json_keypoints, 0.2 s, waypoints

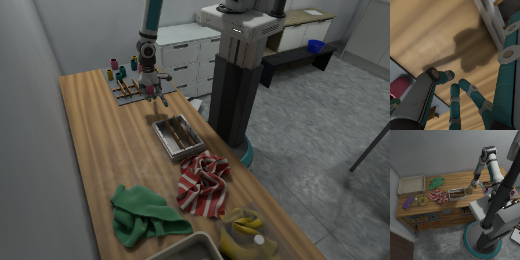R 521 -75 94, 2 4 -100, 96 -28 0, 13, tips 0 -15 147, 113 -36 130, 9 12 146, -8 12 146, -112 -36 130. Base. Camera 1054 738 769, -54 -50 -68, -71 70 5
{"arm": {"points": [519.5, -80.3, 213.9, 505.5, -70.7, 93.9, 537.4, -80.2, 94.0], "thumb": [0.0, -14.8, 146.7], "index": [112.6, -36.3, 129.5], "middle": [8.5, 12.1, 146.4], "ring": [-8.4, 11.8, 146.2], "little": [-111.9, -36.3, 129.5]}, "base": [0.0, 0.0, 0.000]}

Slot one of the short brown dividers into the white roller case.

{"arm": {"points": [504.9, -144.7, 214.1, 490.2, -137.5, 94.1, 522.3, -146.7, 94.3], "thumb": [0.0, -14.8, 145.9], "index": [112.5, -36.2, 129.6], "middle": [8.5, 12.2, 146.4], "ring": [-8.1, 11.5, 146.3], "little": [-112.2, -36.3, 129.3]}, "base": [-0.1, 0.1, 0.000]}
